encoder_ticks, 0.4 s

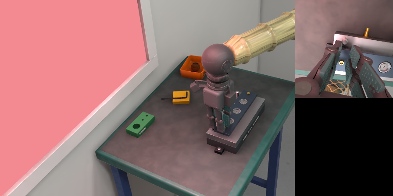R joints 109 20 85 96 108 90 -108, 697 91 888, 0 0 -100, 7 -100 0, 19. Torso joints 401. Camera 120 808 1746, 61 -48 -62, -69 -71 -13
3289,2276,3016,3146,3277,3069,816,19,401

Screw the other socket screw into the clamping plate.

3253,2267,3063,3145,3249,3103,344,0,403
